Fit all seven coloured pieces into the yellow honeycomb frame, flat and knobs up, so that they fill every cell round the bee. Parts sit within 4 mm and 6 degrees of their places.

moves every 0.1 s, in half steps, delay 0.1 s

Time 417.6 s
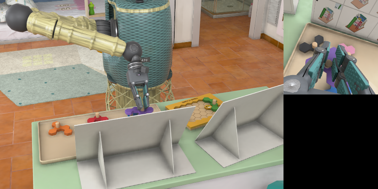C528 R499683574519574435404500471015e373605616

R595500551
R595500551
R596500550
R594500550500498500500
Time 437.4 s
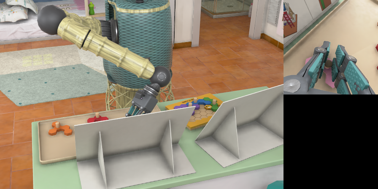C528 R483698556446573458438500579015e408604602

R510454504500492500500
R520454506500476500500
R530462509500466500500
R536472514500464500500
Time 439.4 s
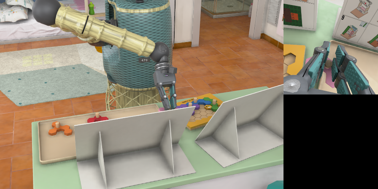C528 R525683571520573435404499470015e402597607

R548500518501464498500
R546500517501464498500
R546500517500462500500
R546500517500462500500
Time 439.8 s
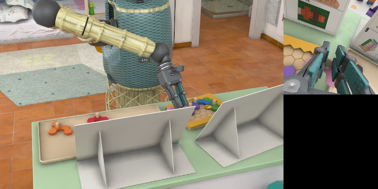C528 R535683575537573442416499445015e402598606

R546502517501464498500e500514493
R546502517501464498500e503514492
R545502519501462498500e509508494
R545500519501462498500e515502495
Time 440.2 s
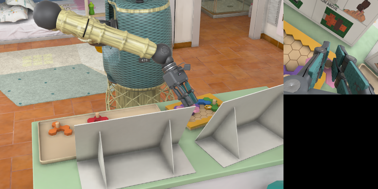C528 R546684579552573455435499424015e403600605

R546502517500464500500e519502493
R546504517500464500500
R546508517501464498500
R543510518503464499500
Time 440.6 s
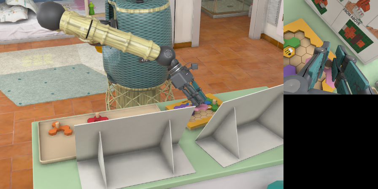C528 R556684583562573471459499409015e408600603

R534514514500470500500
R521520508500480500500
R510518504501488498500
hold
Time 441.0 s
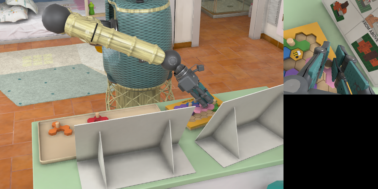C528 R563687587567573486480500402015e412603601

R500502500
hold
hold
R501510503499500502500
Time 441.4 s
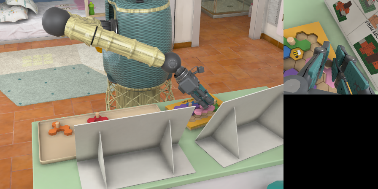C528 R564688586568572488482500402015e412605600

R502520504
R502524501
R500522500
R500518500
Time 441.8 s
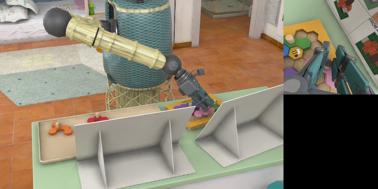C528 R564692587567573487482499402015e414606599

R502516501
R502514501
R499512502
hold
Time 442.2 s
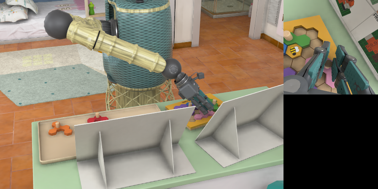C528 R564696587567573487482499402015e415608598

hold
hold
R500500500500500500516
hold
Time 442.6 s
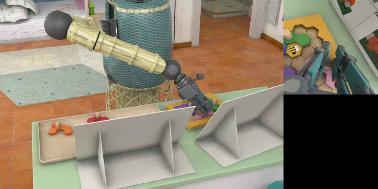C528 R564697587567573487482499402016e414608598

hold
hold
hold
hold
R500488500
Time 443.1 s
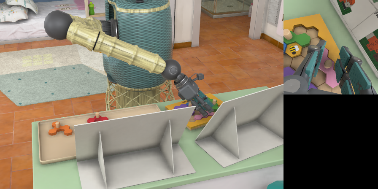C528 R564697587567573487482499402032e414608598

R496466500
R483456501500508500500
R465460499500524500500
R451472499500534500500
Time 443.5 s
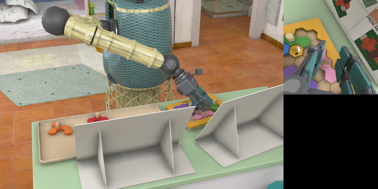C528 R561690587567573484477499403032e412604600

R443482500499538502500e460486517
R442490498499538502500
R443492497500538500500
R443494500500538500500
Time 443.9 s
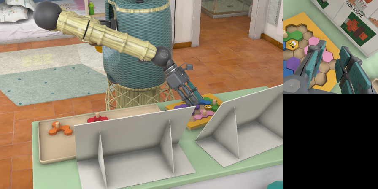C528 R548686586559573466451499413032e404600605

R441496500499538502500
R439498499501538503500
R439500499502540501500
R441502500502540501500
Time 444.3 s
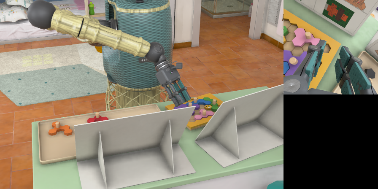C528 R535685586547573450428499431032e397600607

R441502500501538503500
R439502499499538502500
R439500499499538502500
R439502499501540503500
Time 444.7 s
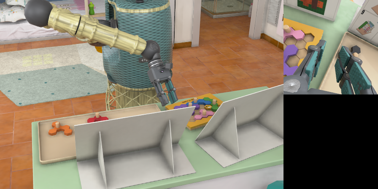C528 R521685586531573439411500455032e393598609

R441502500501540503500
R441500500502538501500
R438500501502538501500
R438500501501540503500
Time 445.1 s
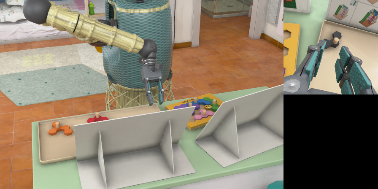C528 R508685586512573433402500482032e392596611

R438502501501540503500e498496503
R438502501501538503500e493500503
R438502501502538501500
R440502502502540501500
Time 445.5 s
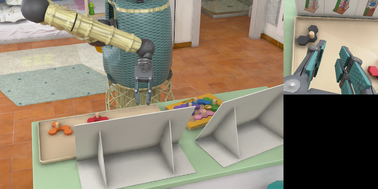C528 R494685586492573432401500511032e390595613

R440500502501540503500
R438500501501540503500
R438500501502540501500
R440502502502538501500
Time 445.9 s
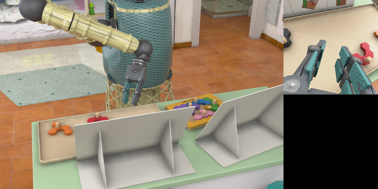C528 R481685586473573438408500540032e387594614

R438502504502538501500
R438502504502540501500
R440502502502540501500e480510506
R440504502502538501500
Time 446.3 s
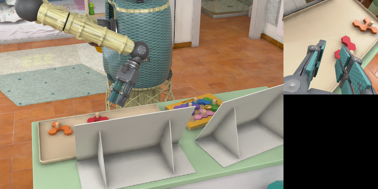C528 R467685586457574448424501565032e383595616

R438506504502538501500e489486517
R441508503501538503500e497472519
R446510503499538502500e498478515
R454518502500534500500e504476512
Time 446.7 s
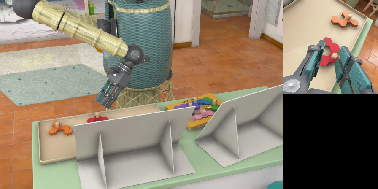C528 R454687587444574463445500584032e379593620

R467522500502526501500e513480506
R485516502502516501500
R496508502500508500500
hold
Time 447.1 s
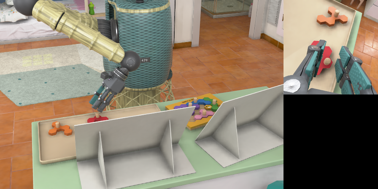C528 R448691587438574474460500592032e380590621

hold
hold
hold
R495516497
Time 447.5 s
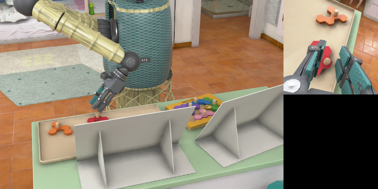C528 R448691587438574474461500592032e380590621

R490530496500498500500
R489532495
R492526497
R496516500
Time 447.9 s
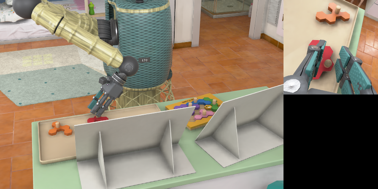C528 R446697586438574473460500592032e380593620

hold
hold
hold
R503498499500500500483
hold
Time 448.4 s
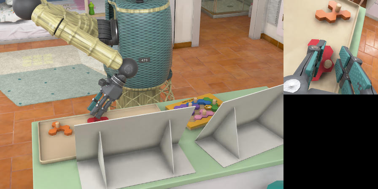C528 R445698586438574473460500592032e380594619

hold
R500500500
hold
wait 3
R500496500
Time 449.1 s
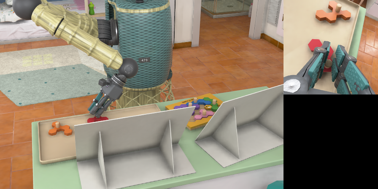C528 R445698586438574473460500592015e380594619

R502478501
R509456501500498500500
R532444502500486500500
R556444502500470500500
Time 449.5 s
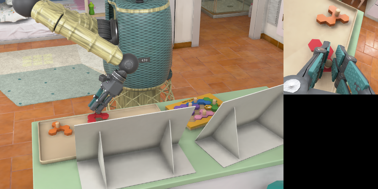C528 R447692586439574472458500591015e379591621

R579458503502462501500e538474496
R593474502500462500500e553480484
R599488501500462500500e562484480
R597494505500462500500e562488480
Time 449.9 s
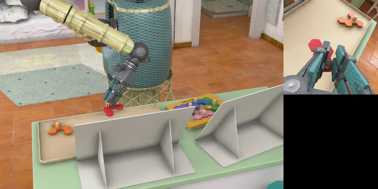C528 R465684586449574457435500576015e387585621

R592498504500462500500e557492482
R588500504500462500500e550494484
R583502503500462500500e542498486
R581500504499462497500
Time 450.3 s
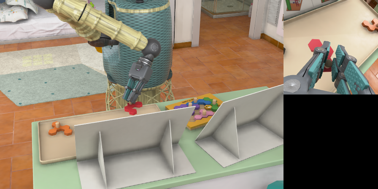C528 R485683587463574444416499554015e400582617

R576500503499462497500
R572500503500460500500
R569502504500460500500
R566502504501462498500
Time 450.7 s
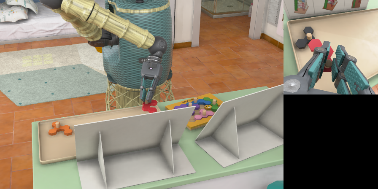C528 R501683588480574435404499528015e408582615

R564502503501462498500
R562502504500460500500
R558502502500460500500
R557500503501462498500
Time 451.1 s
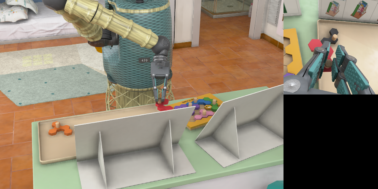C528 R516683589500574433400499499015e412583613

R554500504499462497500
R554500504499460497500
R553502503501460498500
R551502502500462500500
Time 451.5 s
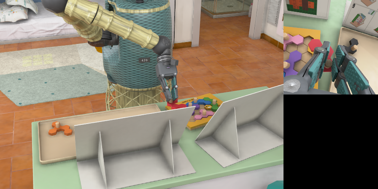C528 R528683590520574435405499470015e411585612

R550500503500462500500
R550500503501460498500
R547500504501460498500
R546502503501462498500
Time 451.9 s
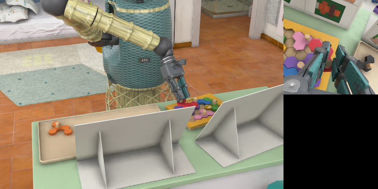C528 R539683591537574444417499444015e411588610

R546500503501462498500
R544500502501462498500
R544500502501462498500
R544500502501462498500
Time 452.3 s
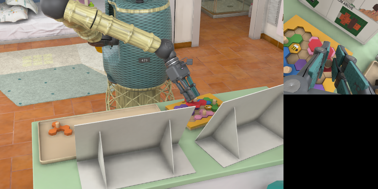C528 R549683592552574457437499423015e411590608

R543500504500462500500
R543502504500460500500e514504492
R541502502501460498500e519504493
R541502502501462498500e521504492
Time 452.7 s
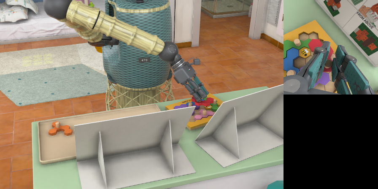C528 R559684593562574474463499407015e414590607

R541500502499462497500e517522485
R543504504501462498500e507556467
R540506504500462500500e501588453
R540506504500462500500
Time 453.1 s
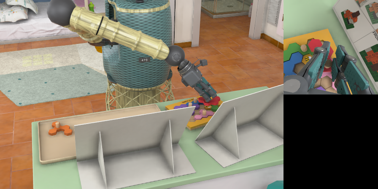C528 R568684594567574494491500400015e418596603

R542508505501462498500
R539512506499464497500
R527518506498472499500
R515520502500482500500
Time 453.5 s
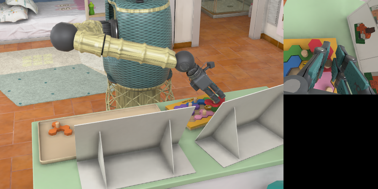C528 R576686595567574512518500402015e420619593

R506514502500490500500
hold
hold
hold
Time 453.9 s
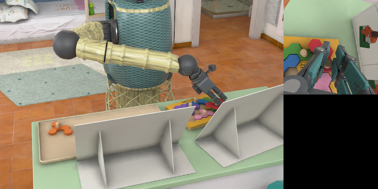C528 R578689595565574516524500403015e422626591

R500510500
R500518500501500498500
R500522500
R498520499
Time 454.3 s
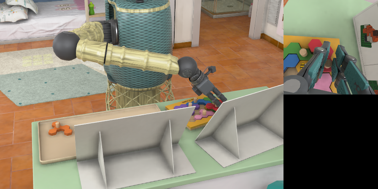C528 R578691595566573517524500403015e422627591

R500518500
R500514500
R500512500
R500510500
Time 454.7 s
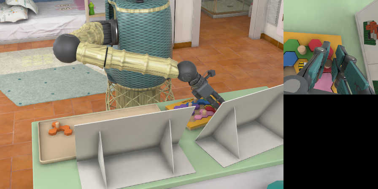C528 R578695595566573517524500403015e422630590

hold
R500502500
hold
hold
R500500500500500500516
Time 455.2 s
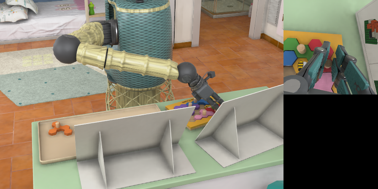C528 R578696595566573517524500403015e422630590

hold
hold
hold
hold
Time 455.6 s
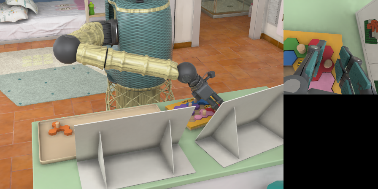C528 R577696595566573517524500403032e422630590

hold
R499496502
R497478501
R491458499500504500500
R470456495500516500500
R449466491500530500500
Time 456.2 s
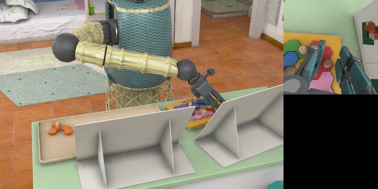C528 R576692595566573516523500403032e421628591

R436476488500536500500e455392545
R433484486499538502500e462386552
R432490488499538502500
R432494488500538500500
